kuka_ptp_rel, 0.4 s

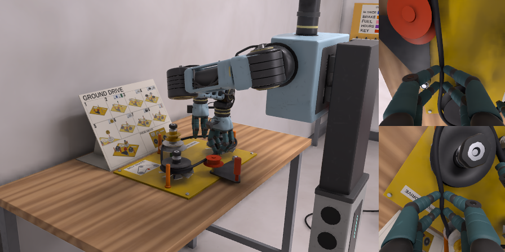R joints 80 31 -101 87 82 -74 -74, 494 -120 83, -1 0 -100, -67 74 0, 3, tips 19 -10 132, 19 10 132, -19 9 132, -19 -10 133. L joints 76 4 -104 91 -105 77 85, 361 -63 65, 0 1 -100, 100 -10 0, 3, tips 18 10 132, 19 -10 132, -19 -10 132, -19 9 133. Torso joints 774. Base. Camera -345 1191 608, 54 -79 -30, -82 -57 2

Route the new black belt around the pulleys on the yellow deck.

R: PTP_REL {A1 -1.12, A2 -0.18, A3 -0.46, A4 -2.05, A5 -0.32, A6 0.83, A7 -7.35}
R: GRIP(0.0)
L: PTP_REL {A1 -0.16, A2 0.81, A3 0.25, A4 0.67, A5 -0.35, A6 -0.35, A7 2.04}
L: GRIP(0.0)
